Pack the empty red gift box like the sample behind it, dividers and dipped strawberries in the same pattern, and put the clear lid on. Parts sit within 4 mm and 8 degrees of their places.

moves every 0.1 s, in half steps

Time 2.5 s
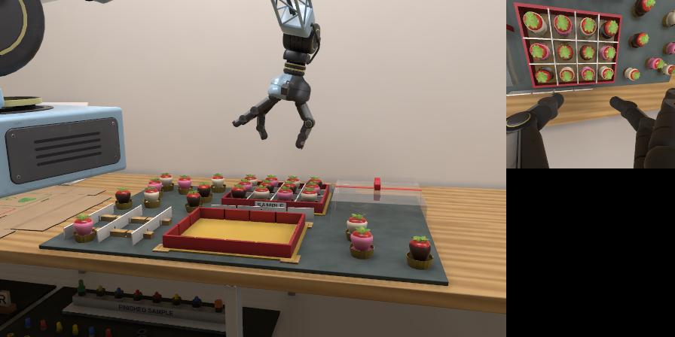C512 R518542570478597506406477527080t500441676i530625657m500544678r470625657e496428465

R528514550503494504500t500510500m500489500
R517508528502496502500t500509500m500489500
R507502511502498500500t500509500m500488500
Rt500510500m500488500
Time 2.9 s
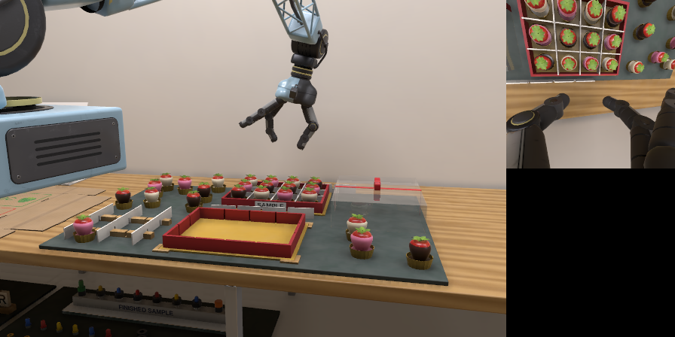C512 R521544576476597506406475524056t500451676i530625657m500530678r470625657e497439470

Rt500511500m500488500
Rt500512500m500489500
Rt500512500m500495500
Rt500512500m500496500
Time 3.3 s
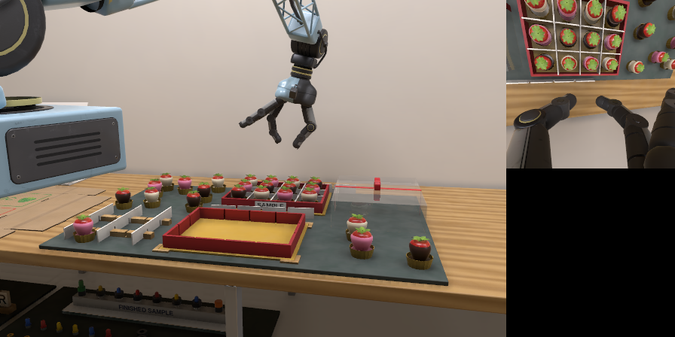C512 R521544575476597506406475524032t500464676i530625657m500519678r470625657e497438470

Rt500513500
R500504500t500513500m500498500
R500514500t500502499m500498499e500514500
R498530500t500506497i500498501m500489496r500498501e500530500
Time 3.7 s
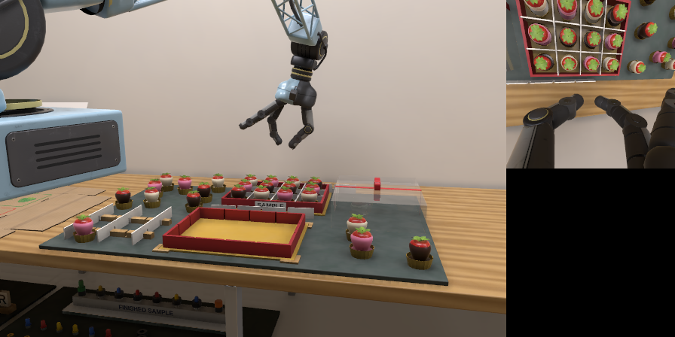C512 R521546575476597506406475524019t500475676i530625657m500517678r470625657e497439470

R498546500t500502500i500500499m500499500r500500499e500542500
R500552500t500504500i500501499m500502501r500501499e500546500
R500548498e500546500
R500544498t500501500m500502500e500544500
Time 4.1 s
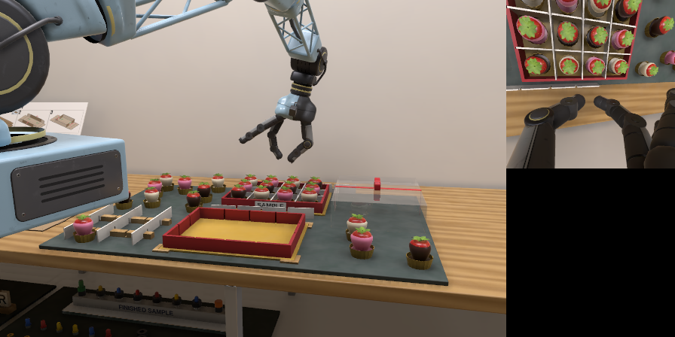C512 R520557575476597506406475524015t500478675i530625656m500516678r470625656e497449470

R500542500t500505498i500496504m500490496r500496504e500544500
R500544500t500511496i500493506m500481492r500493506e500544500
R500542500t500501501i500500499m500503501r500500499e500542500
R500530500t500500501i500501498m500503502r500501498e498536498
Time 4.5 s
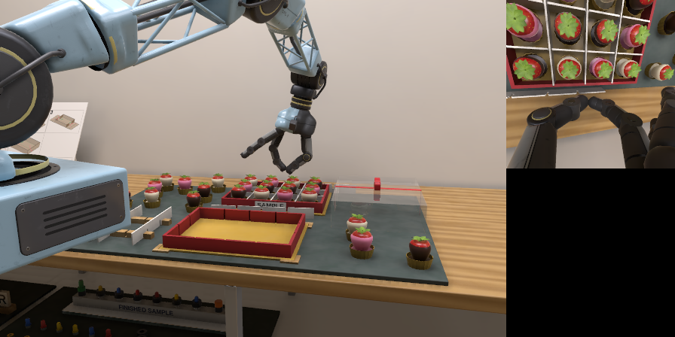C512 R520566575476597506406475524003t500483674i530621660m500509675r470621660e497458470

R500514500t500497502i500504496m500511504r500504496e498522498
Rm500506502
Ri500501500r500501500
Ri500501500r500501500
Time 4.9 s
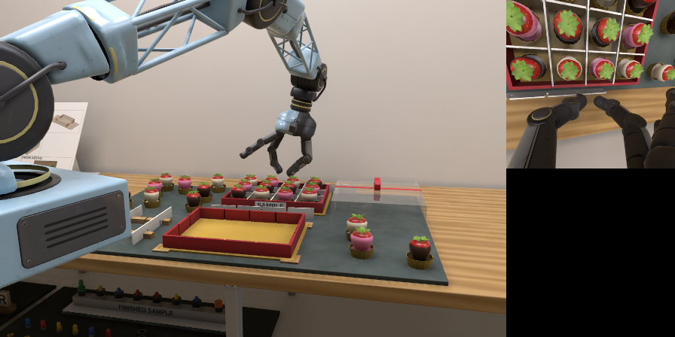C512 R520567575476597506406475524012t500481675i530625657m500516678r470625657e497461470

hold
hold
R500508500
R500518500
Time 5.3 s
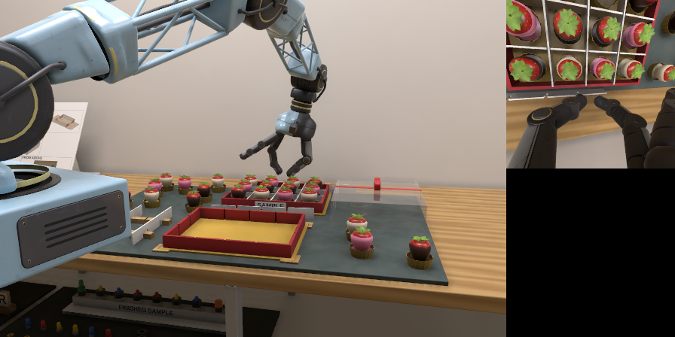C512 R520568575476597506406475524012t500481675i530625657m500516678r470625657e497461470

R502520500
R500516500
R492508501
R481504504
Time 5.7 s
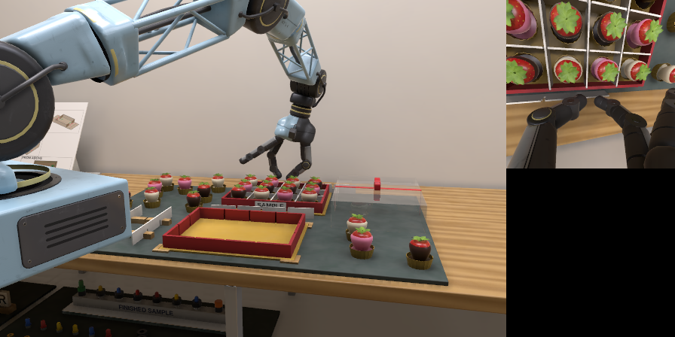C512 R520571576476597506406475524012t500481675i530625657m500516678r470625657e497463470

R475500505
R475498505
R477498505
R477500505
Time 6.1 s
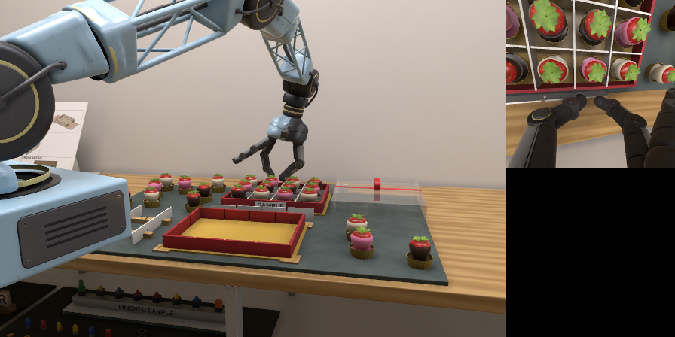C512 R514571577476597506406476524012t500481675i530625657m500516678r470625657e496461471

R475500507
R475498505
R483498504
R496500502
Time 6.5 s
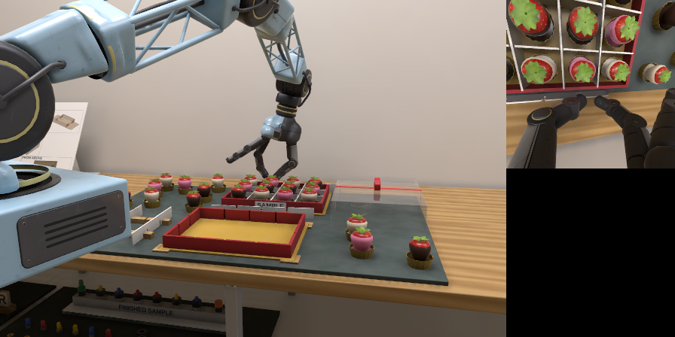C512 R510570578476597506406476524012t500481675i530625657m500517678r470625657e494459472

hold
hold
hold
hold
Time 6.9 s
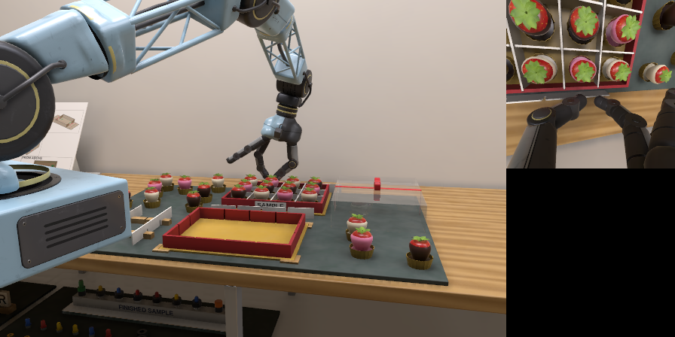C512 R511571578476597506406475524012t500481675i530625657m500517678r470625657e494460472

R502496498500502500500
R506480497500510498500
R515466496501520494500
R531464492501534490500
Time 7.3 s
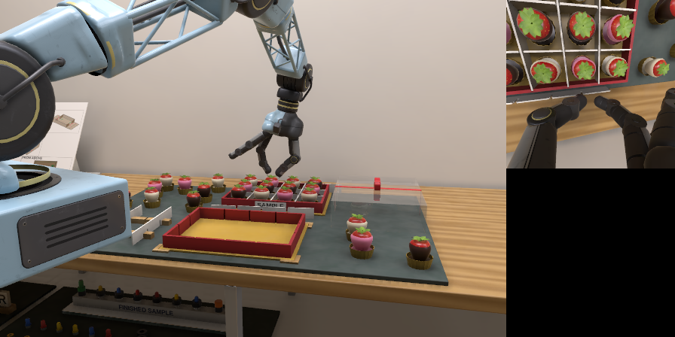C512 R513566577480598509409478534012t500481675i530625657m500517678r470625657e493456471

R544474487499548488500
R554486484498554486500
R554492484496554485500
R554494486494554485500
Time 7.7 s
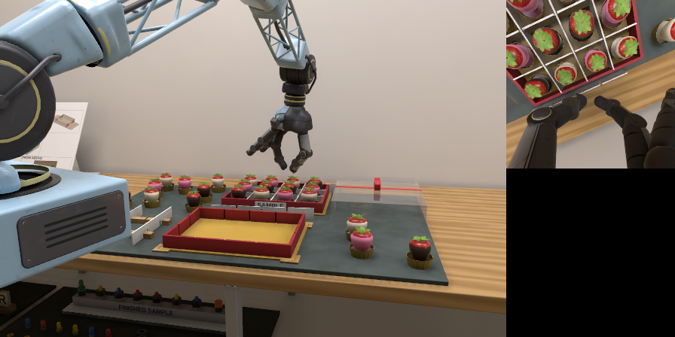C512 R524563574494599512428487568012t500481675i530625657m500517678r470625657e489447469

R556496487494554487500
R556498487494556487500
R556500487492556487500
R554500488490554487500
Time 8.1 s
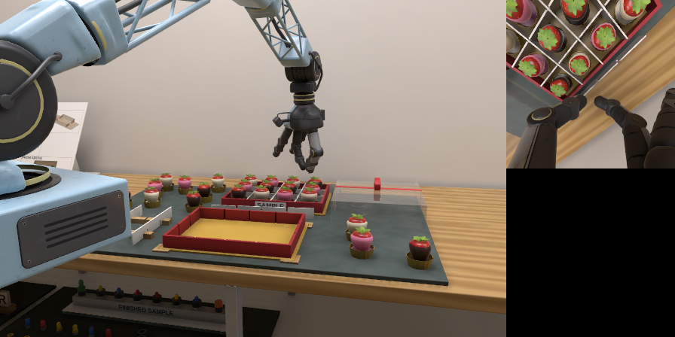C512 R537563571506600506461497592012t500481675i530625657m500517678r470625657e484447473

R554502488487554488500
R556504489487554490500
R558510489487554492500
R556516491487552492500
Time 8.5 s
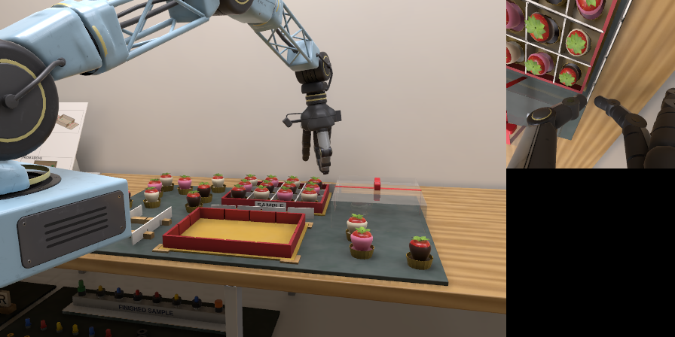C512 R549564568511599493500507600012t500481675i530625657m500517678r470625657e482457480

R550522490487550494500
R535526492488540497500
R521530496492528497500
R510520499496514498500
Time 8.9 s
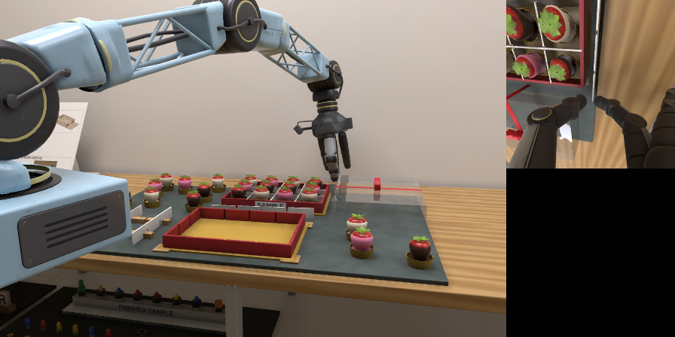C512 R556569567510598483527514595012t500481675i530625657m500517678r470625657e484474485

hold
hold
hold
hold
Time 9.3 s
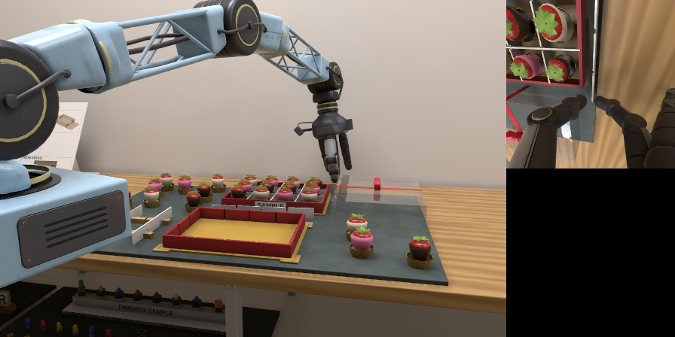C512 R556570567510598483527514595012t500481675i530625657m500517678r470625657e485476486

R498516502
R498532502
R500534502
R500522500
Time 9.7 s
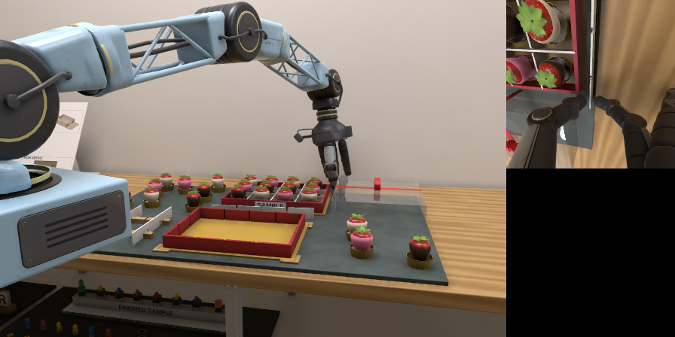C512 R556575567510598483527514595012t500481675i530625657m500517678r470625657e485479487

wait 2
R500500500
hold
Rt500501500m500499500
R500500500t500504500m500496500
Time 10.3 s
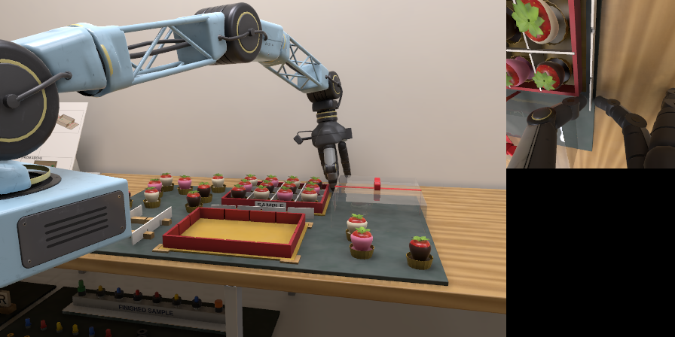C512 R555576567511598483527514595011t500482675i530625657m500516678r470625657e485480487

R500502502
Rt500504500m500496500
R500500500t500504500m500496500
Rt500504500m500496500
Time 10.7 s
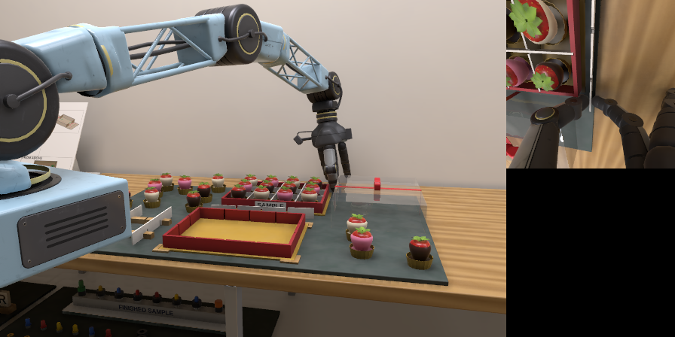C512 R555576567511598483527514595002t500486675i530625657m500511678r470625657e485480487

Rt500504500m500495500
Rt500499500m500499500
Rt500505497i500498501m500490495r500498501
Rt500511494i500495505m500481490r500495505
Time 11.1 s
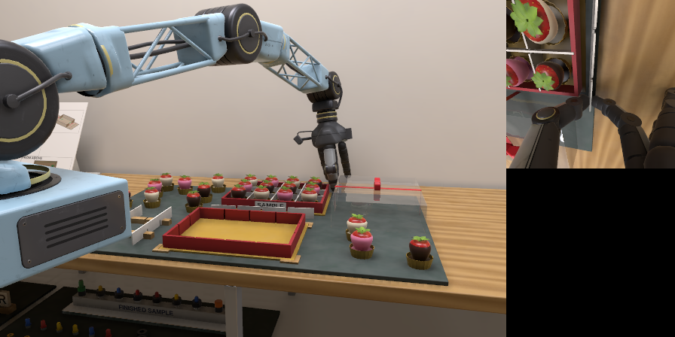C512 R555576567511598483527514595000t500487675i530623659m500509677r470623659e485480487

Rt500516492i500493506m500476487r500493506
Rt500515493i500492506r500492506
Ri500492506r500492506
R500496500i500492506r500492506
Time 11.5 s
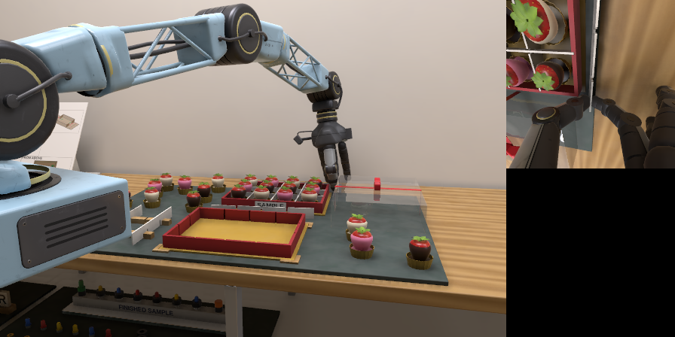C512 R555576567510598483527514595000t500489674i530614666m500508677r470614666e485480487

R500476498i500492505r500492505
R498450496i500492505r500492505
R492424483i500492505r500492505
R485412470500498502500i500492505r500492505
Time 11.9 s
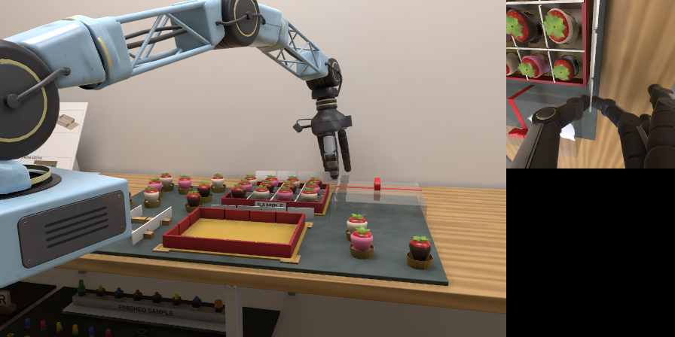C512 R554565565511598483527514595000t500489674i530604672m500508677r470604672e484472485

R479422453
R475442441
R470460430
R463470419
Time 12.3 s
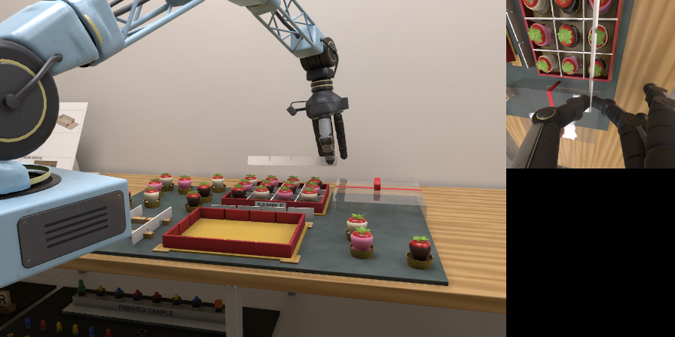C512 R548553552510598483526514596000t500489674i530600675m500508677r470600675e479448477

R461484409500500502500
R459496404
R457506402
R457510402
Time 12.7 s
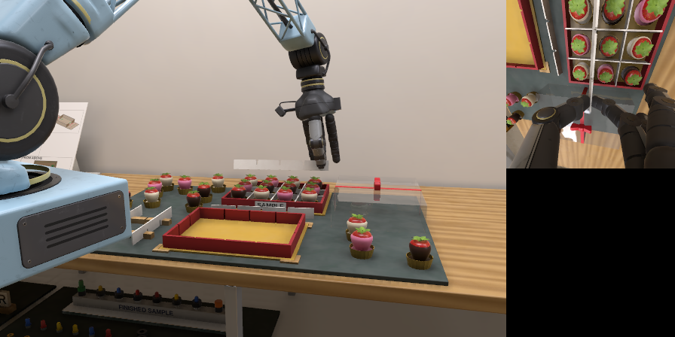C512 R539553532510598484526513596000t500489674i530599675m500508677r470599675e473428465

R457512402
R457512402500498502500
R455514404
R455512404
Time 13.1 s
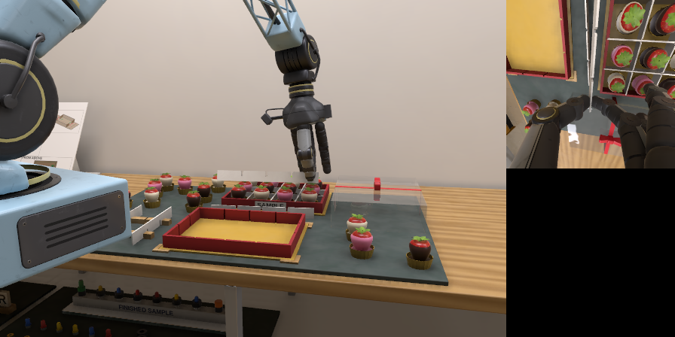C512 R530556511510598484525513596000t500489674i530599675m500508677r470599675e467415455

R457514404498500502500
R457518404
R459522406
R460526413500500502500
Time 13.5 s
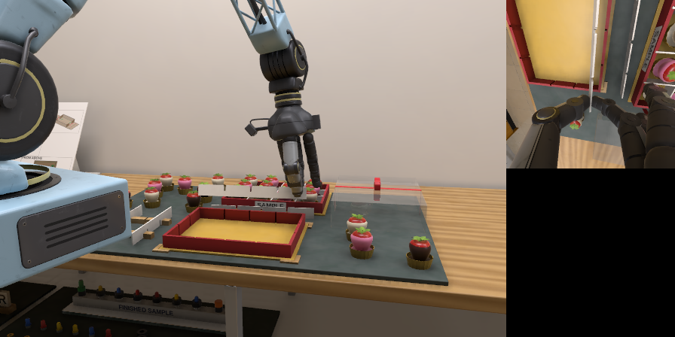C512 R520561491510598484524513596000t500489674i530599675m500508677r470599675e463407446

R468530428
R479534453
R489530476498500502500
hold
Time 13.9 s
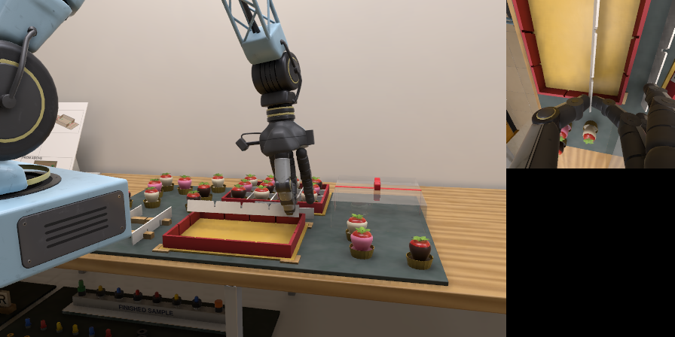C512 R516567482509598484524514596000t500489674i530599675m500508677r470599675e463405445

R500504498
hold
hold
hold
hold
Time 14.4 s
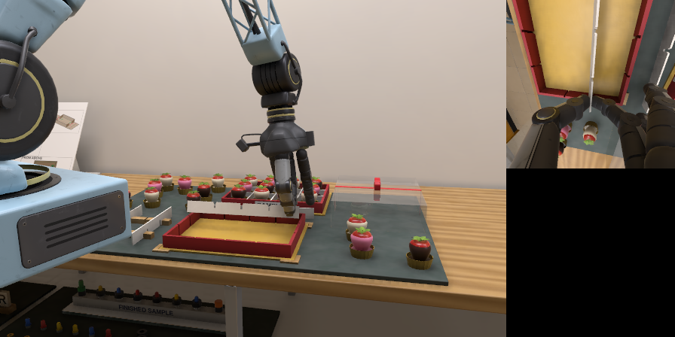C512 R516567482509598484524514596000t500489674i530599675m500508677r470599675e463406445

R502508502502498502500
R504514502503498504500
R504514500
R502508500502500502500
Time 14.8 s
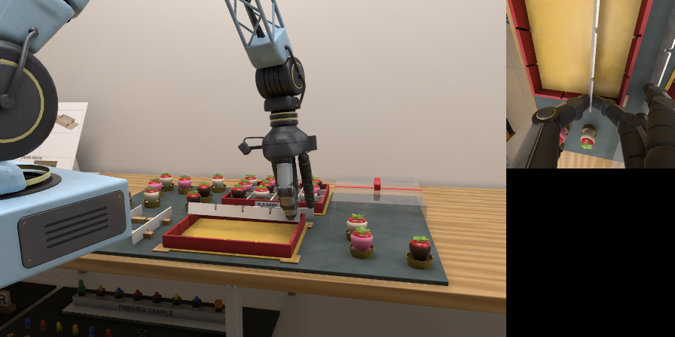C512 R517570482507599485523513596000t500489674i530599675m500508677r470599675e465407445

R498504502
R500504502
hold
R500502500
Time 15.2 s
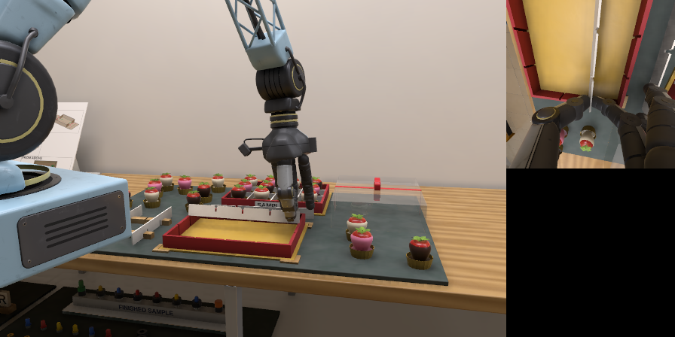C512 R517570483507599485523513597000t500489674i530599675m500508677r470599675e466407445

R500502498504498498500
R502502496506500497500
R502502496506502497500
R500502498504502497500
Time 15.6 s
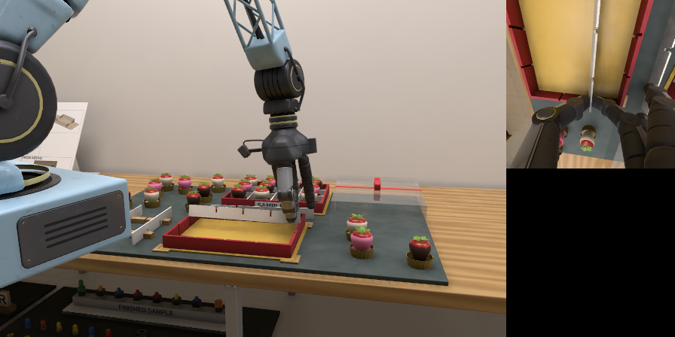C512 R517571482509599489524509597000t500489674i530599675m500508677r470599675e466407444

hold
R500500500502502498500
R500500498504502497500
R498500498509500495500
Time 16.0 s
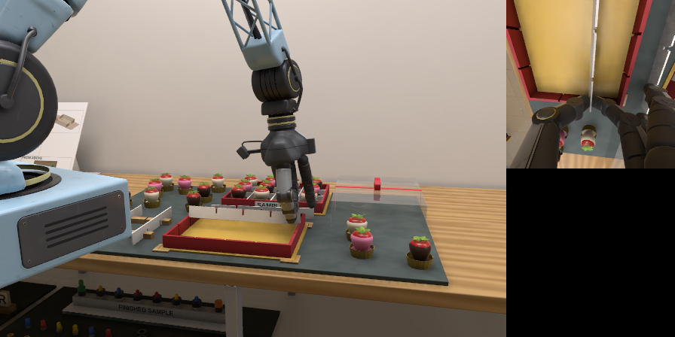C512 R517571482511599492525506597000t500489674i530599675m500508677r470599675e465406444

R497502494519500494500
R497504492525498493500
R497502494519498496500
R498500498
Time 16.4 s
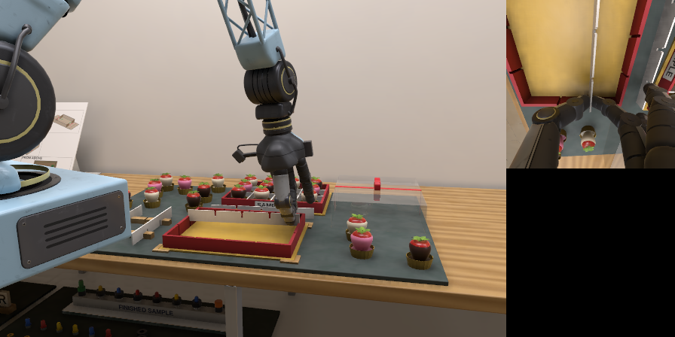C512 R517571481514599505524492597000t500489674i530599675m500508677r470599675e466403438

hold
hold
R498504500504500500500
R498510498508500499500
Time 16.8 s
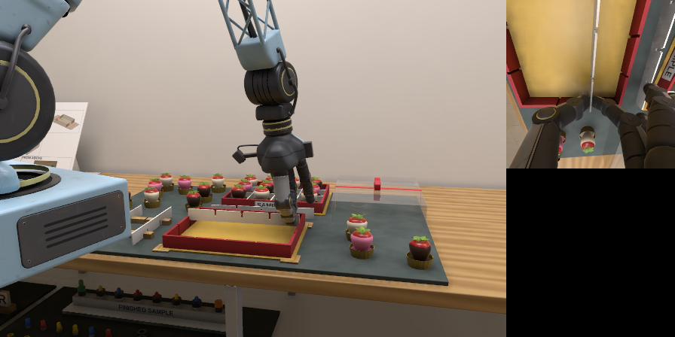C512 R517572481514599507524490597000t500489674i530599675m500508677r470599675e466403437

R500516498508500499500
R500518498
R500514500
R500510500
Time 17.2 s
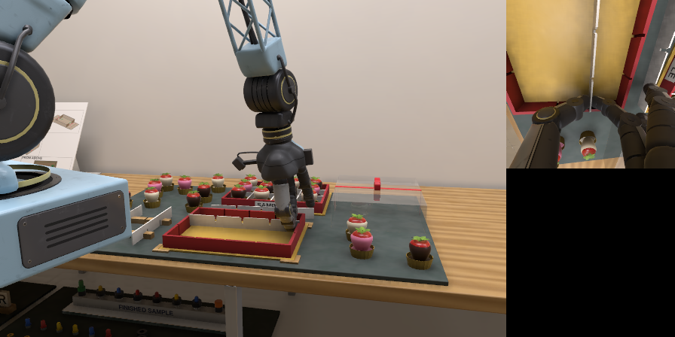C512 R517575481515598509524487596000t500489674i530599675m500508677r470599675e469404437

R500506500
hold
hold
hold
R500502498t500507497m500488495
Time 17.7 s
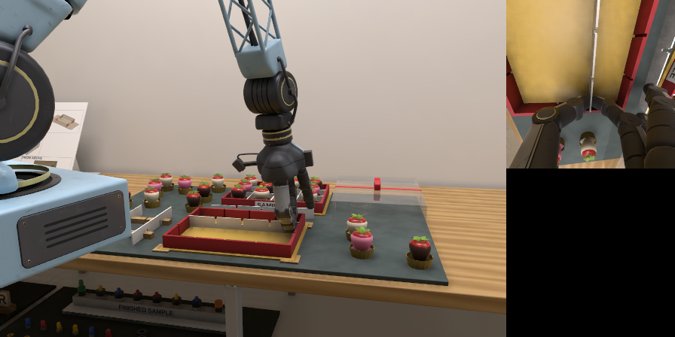C512 R517576481515598509524487596000t500489674i530599675m500508677r470599675e469405438

R500504498t500499500m500499500
R500502498502500500500m500501500
Rt500499500
R500502500
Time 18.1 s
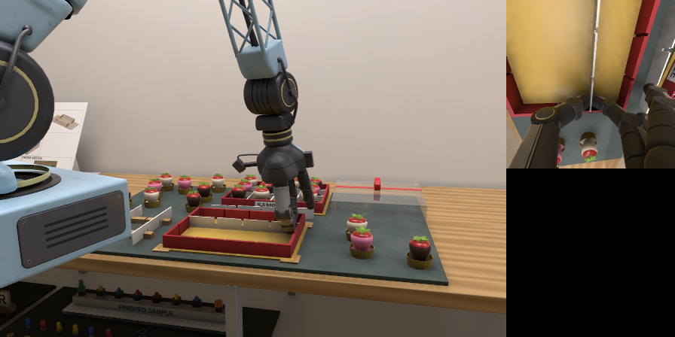C512 R517576481515598510524486596000t500487675i530599675m500511677r470599675e470405437

R500498502t500499500m500500499
R500482502t500496500m500504500
R500462502t500495500
R490448517502498502500t500496500i500502499r500502499
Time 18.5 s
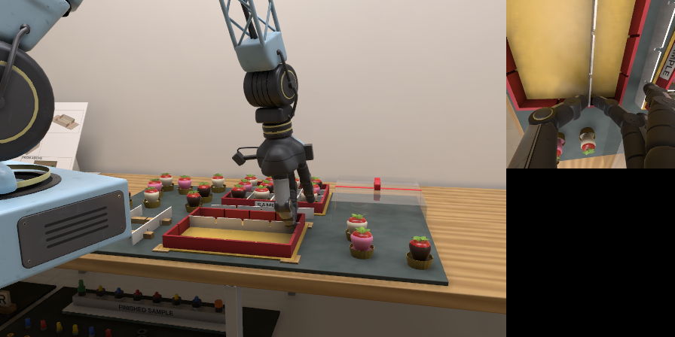C512 R516571481515598510523486596007t500483675i530599675m500514677r470599675e468403435

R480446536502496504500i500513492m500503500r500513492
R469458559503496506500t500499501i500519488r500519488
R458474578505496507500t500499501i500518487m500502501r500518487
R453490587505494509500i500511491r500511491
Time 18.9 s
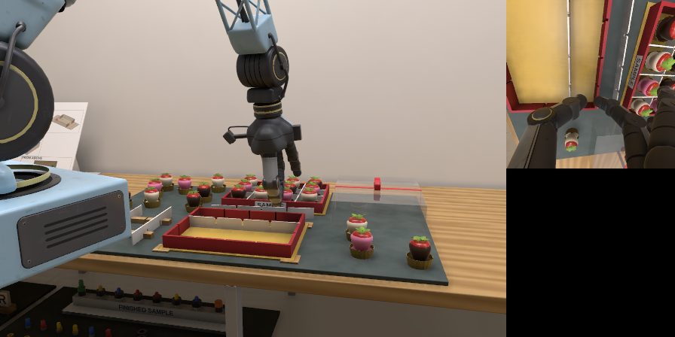C512 R509563495510599514521484597012t500481676i530618663m500516678r470618663e464399432

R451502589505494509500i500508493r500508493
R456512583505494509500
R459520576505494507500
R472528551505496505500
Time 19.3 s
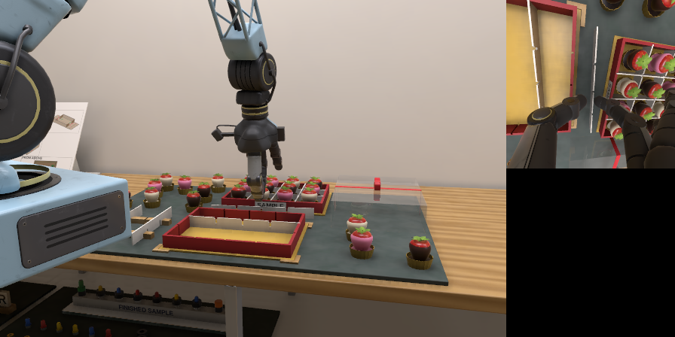C512 R500566512504598517517483597012t500481676i530624658m500517678r470624658e466404439

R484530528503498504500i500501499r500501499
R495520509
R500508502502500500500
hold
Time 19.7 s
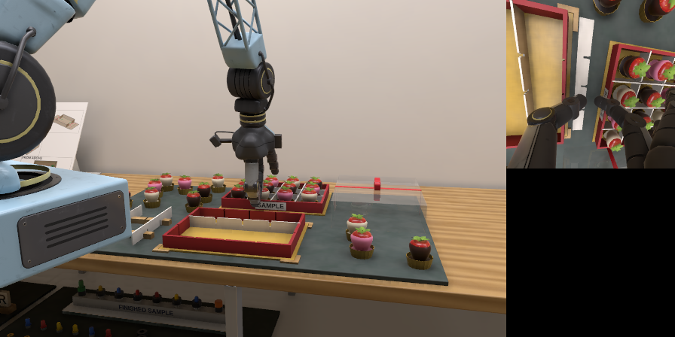C512 R498570515503598518517482597012t500481676i530624657m500517678r470624657e468407443

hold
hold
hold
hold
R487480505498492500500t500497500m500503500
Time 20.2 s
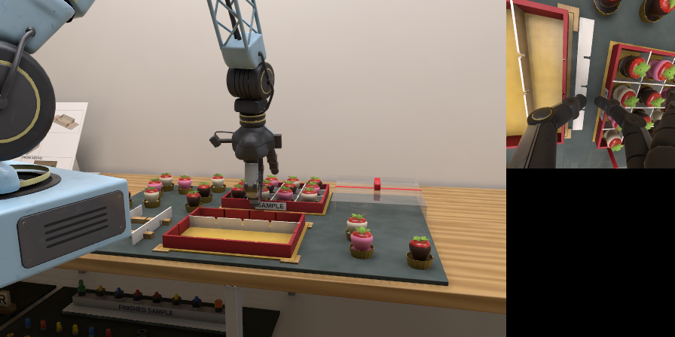C512 R498570515503598518517482597012t500481676i530624657m500517678r470624657e468407442

R473462509496484502500t500493500m500507500
R452460516494476501500t500490500m500510500
R435472524494470499500t500489500m500511500
R422484529492466499500t500488500m500511500
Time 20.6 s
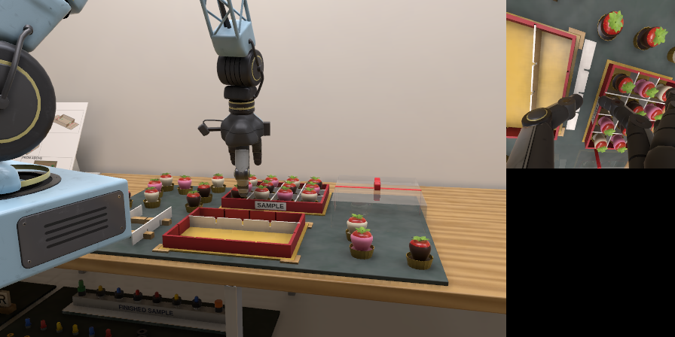C512 R489563518500599515501485599030t500472676i530624657m500526678r470624657e463404441

R418490528492464499500t500488500m500512500
R420496529492464499500t500491500
R420500527492464499500t500494500
R420504527490466499500
